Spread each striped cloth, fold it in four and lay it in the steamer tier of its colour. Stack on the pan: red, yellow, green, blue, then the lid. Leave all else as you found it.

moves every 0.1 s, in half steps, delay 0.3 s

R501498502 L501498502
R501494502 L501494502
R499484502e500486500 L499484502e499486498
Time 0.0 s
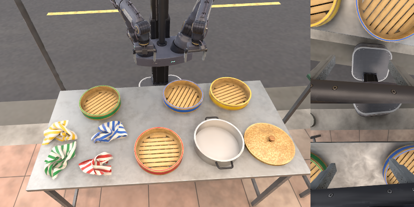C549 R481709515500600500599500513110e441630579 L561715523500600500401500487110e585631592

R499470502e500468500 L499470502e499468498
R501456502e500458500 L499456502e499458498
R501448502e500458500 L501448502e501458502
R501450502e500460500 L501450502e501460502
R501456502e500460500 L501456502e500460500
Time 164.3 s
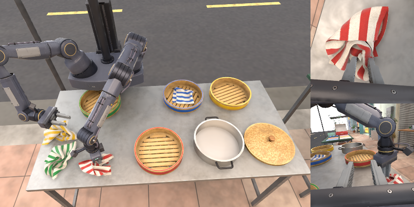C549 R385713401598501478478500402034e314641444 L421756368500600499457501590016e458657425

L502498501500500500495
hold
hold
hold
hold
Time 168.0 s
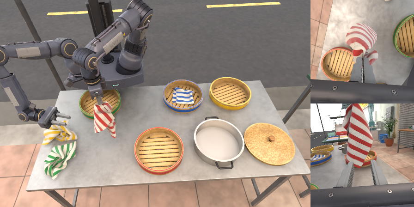C549 R385713401598501478478500402034e314641444 L438671397500600500468500595002e483603459

hold
hold
hold
hold
hold
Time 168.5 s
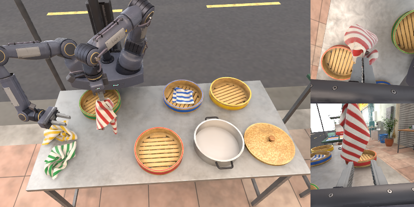C549 R385713401598501478478500402034e314641444 L439669398500600500470500595002e484601462

hold
hold
hold
hold
hold
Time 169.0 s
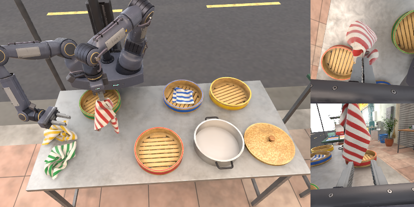C549 R385713401598501478478500402034e314641444 L439669398500600500470500595002e484601462

hold
hold
hold
hold
hold
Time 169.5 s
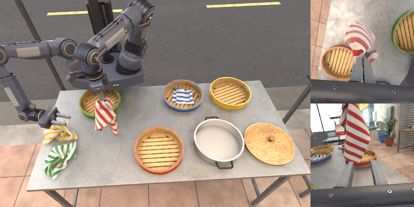C549 R385713401598501478478500402034e314641444 L439669398500600500469500595002e484601462

hold
hold
hold
hold
hold
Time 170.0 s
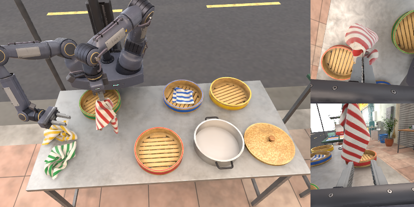C549 R385713401598501478478500402034e314641444 L439669398500600500469500595002e484601462

hold
hold
hold
hold
hold
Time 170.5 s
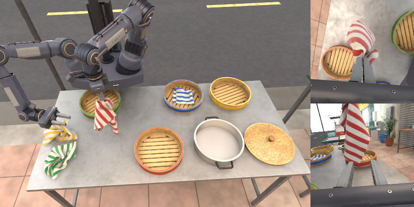C549 R385713401598501478478500402034e314641444 L439669398500600500469500595002e484601462

hold
hold
hold
hold
hold
